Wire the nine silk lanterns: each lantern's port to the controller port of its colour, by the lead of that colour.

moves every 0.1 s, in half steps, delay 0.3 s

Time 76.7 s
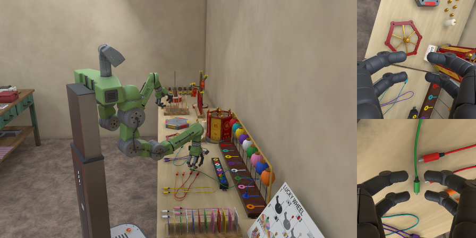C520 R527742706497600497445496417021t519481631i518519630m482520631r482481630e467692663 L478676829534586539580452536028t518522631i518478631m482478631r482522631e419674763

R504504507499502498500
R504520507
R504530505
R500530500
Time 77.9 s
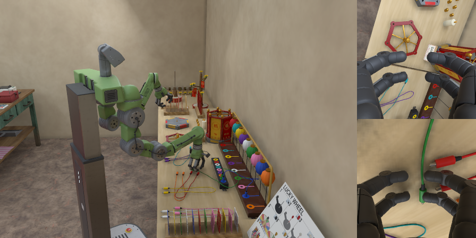C520 R530749710498600497444496417021t519481631i518519630m482516627r482481630e469694666 L478675829534586539580452536028t518522631i518478631m482478631r482522631e419674763

R500512500m500506507
R493514492m500507508
Rm500509508
Rm500511509
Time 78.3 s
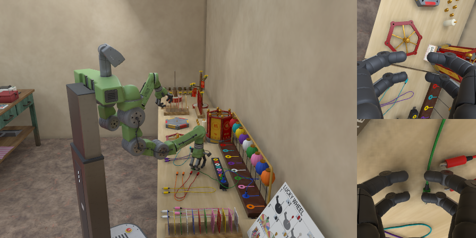C520 R532749713498600497444496417021t519481631i518519630m482515627r482481630e472693668 L478676829534586539580452536028t518522631i518478631m482478631r482522631e419674763

Rm500512509
Rm500512509
Rm500513509
R496514493m500514509
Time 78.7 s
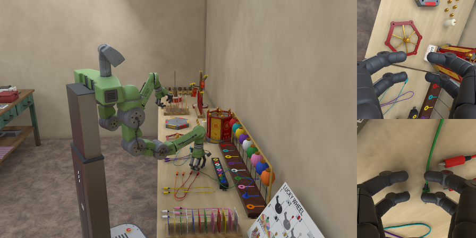C520 R531749712498600497444497417021t519481631i518519630m482515628r482481630e471693668 L478675829534586539580452536028t518522631i518478631m482478631r482522631e419674763

R496504493m500514510
R492492490m500514509
R481476475m500512507
R472466461m500508504
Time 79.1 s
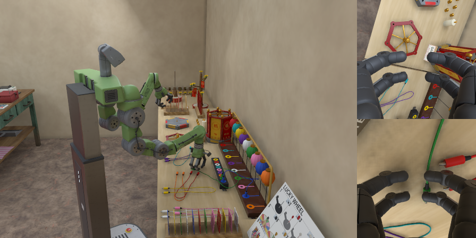C520 R531748712498600497444496417021t519481631i518519630m482517629r482481630e472693668 L478676829534586539580452536028t518522631i518478631m482478631r482522631e419674763

R479470469m500497498
R489486487m500491494
Rm500490494
hold
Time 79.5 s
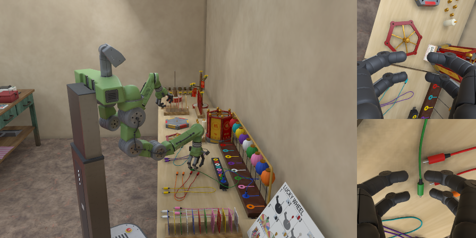C520 R528743707498600497444497417021t519481631i518519630m482529637r482481630e468693664 L478676829534586539580452536028t518522631i518478631m482478631r482522631e419674763

hold
hold
R501494502
R504492507
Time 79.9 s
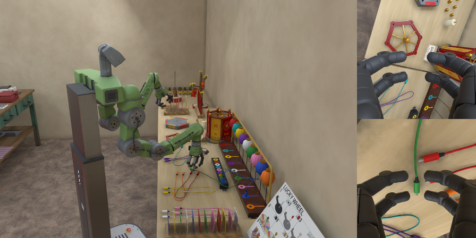C520 R527742706498600497444496417021t519481631i518519630m482519631r482481630e467692663 L478676829534586539580452536028t518522631i518478631m482478631r482522631e419674763

R507504508500502500500
R507520508
R502530506
R500530500
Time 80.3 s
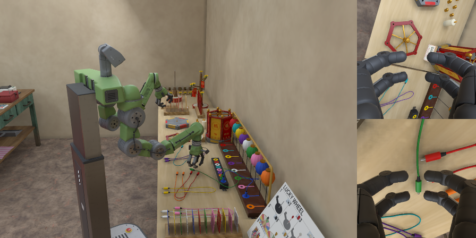C520 R528742707498600497444496417021t519481631i518519630m482519631r482481630e468692664 L478675829534586539580452536028t518522631i518478631m482478631r482522631e419674763

R497524499
R499516498
R501512504
R504512507
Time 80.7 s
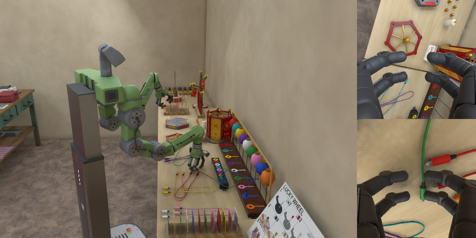C520 R529748709498600496444496418021t519481631i518519630m482519631r482481630e468694665 L478676829534586539580452536028t518522631i518478631m482478631r482522631e419674763

R508512510m500503504
R508512510m500504505
R506512511500500500500m500505506
R504512507m500506507
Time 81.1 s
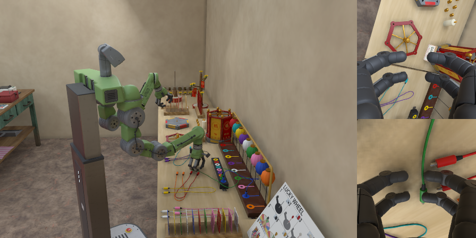C520 R530749710498600497444496418021t519481631i518519630m482515627r482481630e469694666 L478675829534586539580452536028t518522631i518478631m482478631r482522631e419674763

R500512500m500508507
R493514492m500509508
Rm500510508
Rm500512509
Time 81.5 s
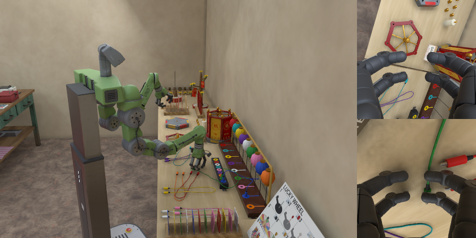C520 R532749713497600497444496418021t519481631i518519630m482514627r482481630e472693668 L478676829534586539580452536028t518522631i518478631m482478631r482522631e419674763

Rm500512509
Rm500513509
R496514493m500514509
R494504494m500514510
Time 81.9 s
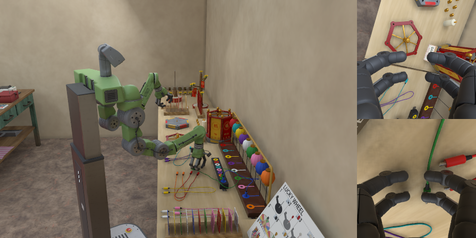C520 R531749712497600497444496418021t519481631i518519630m482515628r482481630e472693668 L478675829534586539580452536028t518522631i518478631m482478631r482522631e419674763

R492492490m500514510
R481476475m500512508
R471466459m500508504
R477472470m500498498
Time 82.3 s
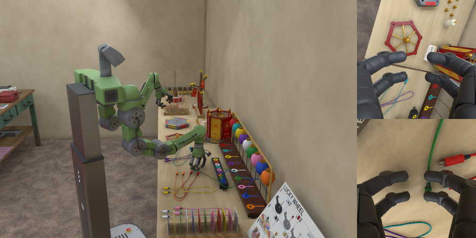C520 R531748712497600497444496418021t519481631i518519630m482521632r482481630e472693668 L478676829534586539580452536028t518522631i518478631m482478631r482522631e419674763

R489486487m500491494
Rm500490494
Rm500493496
Rm500497498
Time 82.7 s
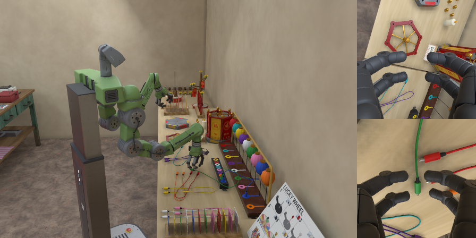C520 R527742707498600497444497418021t519481631i518519630m482527636r482481630e467693664 L478675829534586539580452536028t518522631i518478631m482478631r482522631e419674763

hold
R500496500
R501490504
R504496507
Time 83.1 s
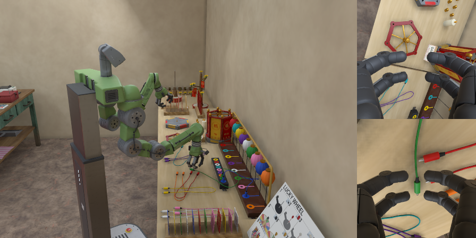C520 R527742707498600497444496418021t519481631i518519630m482519631r482481630e467692664 L478676829534586539580452536028t518522631i518478631m482478631r482522631e419674763

R507512508
R504526507
R501532502
R499528498
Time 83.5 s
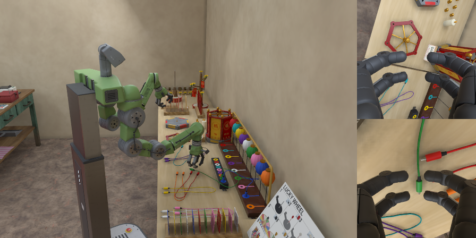C520 R528742708498600497444496418021t519481631i518519630m482519631r482481630e468692664 L478675829534586539580452536028t518522631i518478631m482478631r482522631e419674763

R499520496
R500514500
R502512506
R506512511
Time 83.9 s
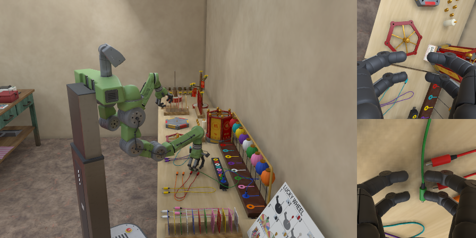C520 R529748709497600497444496418021t519481631i518519630m482519630r482481630e468694665 L478676829534586539580452536028t518522631i518478631m482478631r482522631e419674763

R508512512m500503504
R506512511m500504505
R505510509m500505506
Rm500507507
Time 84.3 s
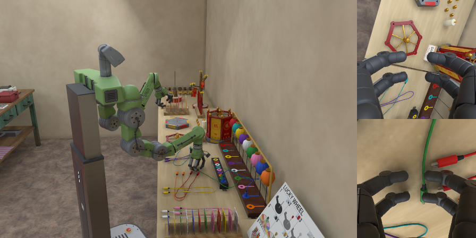C520 R530749710497600497444496418021t519481631i518519630m482516627r482481630e470694666 L478675829534586539580452536028t518522631i518478631m482478631r482522631e419674763

R496512495m500508508
R493514492
Rm500509508
Rm500511509
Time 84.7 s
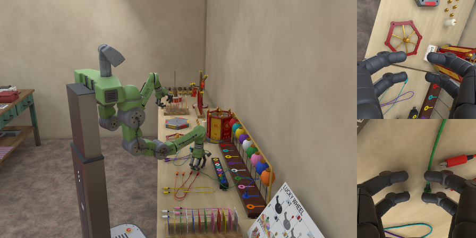C520 R531749713497600497444496417021t519481631i518519630m482515627r482481630e472693668 L478676829534586539580452536028t518522631i518478631m482478631r482522631e419674763

Rm500512509
Rm500513510
R494508494m500514510
R494498494m500514510
R485486482m500513508
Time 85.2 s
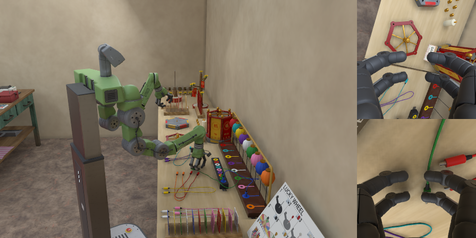C520 R531749712497600497444496418021t519481631i518519630m482515628r482481630e472693668 L478676829534586539580452536028t518522631i518478631m482478631r482522631e419674763

R473470465
R472466463m500505502
R484478478m500494496e485488488 Le501502502
Rm500491494
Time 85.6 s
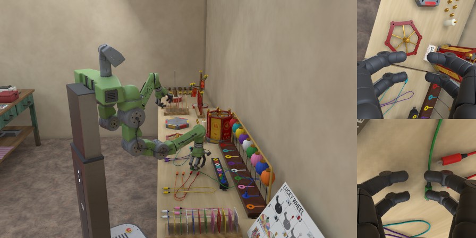C520 R530747711497600497444496418021t519481631i518519630m482524635r482481630e471693667 L478676829534586539580452536028t518522631i518478631m482478631r482522631e419674763

Rm500492494
hold
R499498498
R499500496498500501500
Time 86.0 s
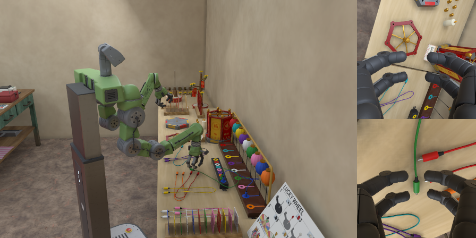C520 R527742706498600497444496418022t519481631i518519630m482523634r482481630e467691663 L478675829534586539580452536028t518522631i518478631m482478631r482522631e419674763

R497508497491502505500m500499500
R497518499486502509500
R500526500490502508500
R500530500
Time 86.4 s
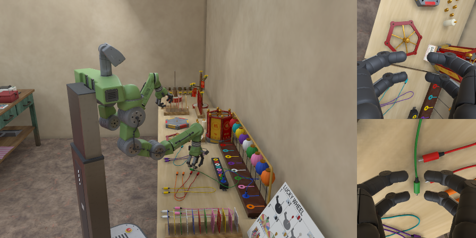C520 R527742706498600497444496418021t519481631i518519630m482519631r482481630e467691663 L478676829534586539580452536028t518522631i518478631m482478631r482522631e419674763

R499526498
R497518497
hold
R497502499
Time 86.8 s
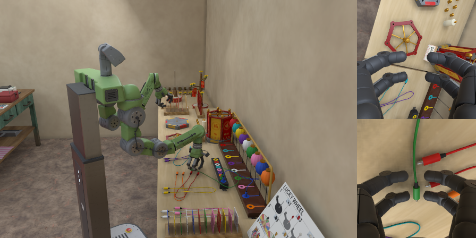C520 R527748706492599489443487419021t519481631i518519630m482519631r482481630e470691666 L478676829534586539580452536028t518522631i518478631m482478631r482522631e419674763

hold
hold
hold
Rt500502500i500497500m500497500r500503500
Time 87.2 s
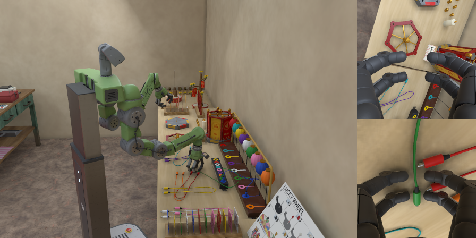C520 R527750706493599490443487419021t519482630i518519630m482519631r482481630e470692666 L478675829534586539580452536028t518522631i518478631m482478631r482522631e419674763

Rt500504500i500495500m500495500r500505500
Rt500504500m500495500
Rt500504500i500495500m500495500r500505500
Ri500495500m500495500r500505500
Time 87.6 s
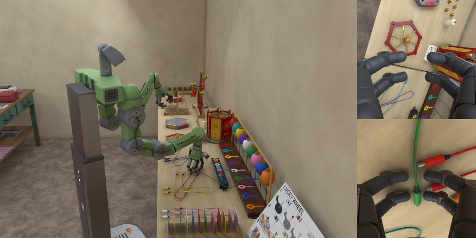C520 R527750706493599490443487419019t519483630i518517630m482517631r482483630e470692666 L478676829534586539580452536028t518522631i518478631m482478631r482522631e419674763

Rt500503500i500495500m500498500r500505500
Rt500503500i500495500m500500499r500499500
R499500498t500504500i500495500m500500499
Rt500504500i500495500
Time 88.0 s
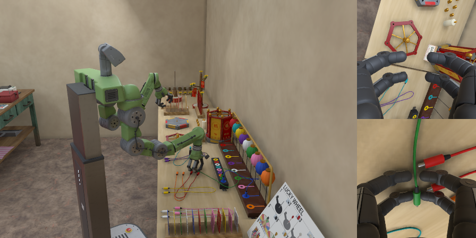C520 R527750706493599490443487419008t519487630i518511630m482513631r482488631e470692666 L478676829534586539580452536028t518522631i518478631m482478631r482522631e419674763

Rt500504500i500495500
Rt500504500i500495500
Rt500505499i500494499
Rt500505496i500491494m500492496r500508496
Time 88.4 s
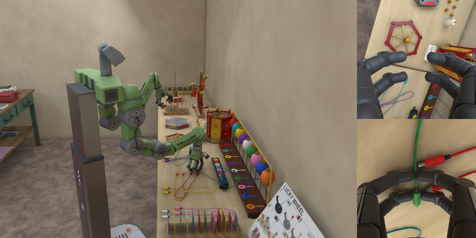C520 R527750706493599490443487419000t519491631i518507631m482513631r482487631e470692666 L478676829534586539580452536028t518522631i518478631m482478631r482522631e419674763

Rt500515488i500478482m500478486r500522486
Rt499522480i500468468m500469474r500531474
Rt499523479i500467466m500468471r500533471
Rt500521481i500469468m500468472r500532472
